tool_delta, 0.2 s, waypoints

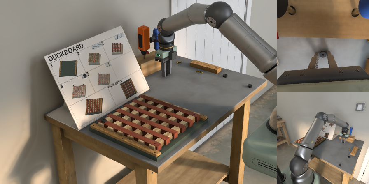R 99 882 1879, 0 100 0, 64 0 77, 27. Base. Camera 897, -2 46 89, 100 4 0

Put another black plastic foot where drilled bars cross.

R500500500500500500474
